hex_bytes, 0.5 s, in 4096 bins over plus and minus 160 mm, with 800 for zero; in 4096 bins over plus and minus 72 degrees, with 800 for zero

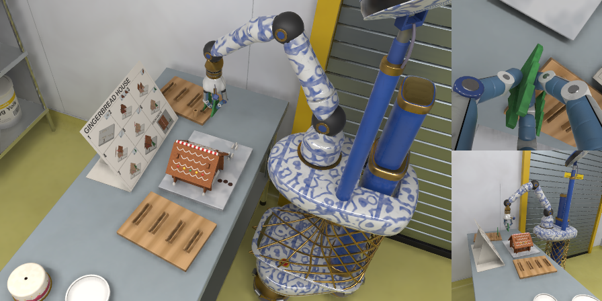R -14 1169 1289, 2 100 -1, -90 2 43, 4, tips 0 -14 147, 5 5 146, -8 5 145. Base. Camera 1313, 2 74 67, 100 -3 0

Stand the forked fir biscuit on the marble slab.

B47372A1481E80F7B4FFF800800800800800800800800800800800800
